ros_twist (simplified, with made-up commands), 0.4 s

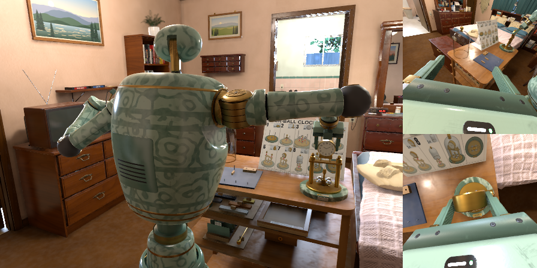R 556 -407 208, 44 8 -90, 20 -98 0, 68. L 277 454 332, 77 -59 -26, -63 -77 -11, 110. Base. Camera -656 -623 537, 79 57 -23, 58 -82 -2

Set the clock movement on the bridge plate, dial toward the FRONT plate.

right_twist: {linear: {x: -0.001, y: -0.001, z: -0.023}, angular: {x: 0.00, y: 0.00, z: 0.00}}
right_gripper: {position: 0.058}
left_twist: {linear: {x: 0.000, y: 0.000, z: 0.000}, angular: {x: 0.00, y: 0.00, z: 0.00}}
left_gripper: {position: 0.110}
cmd_vel: {linear: {x: 0.000, y: 0.000}, angular: {z: 0.000}}
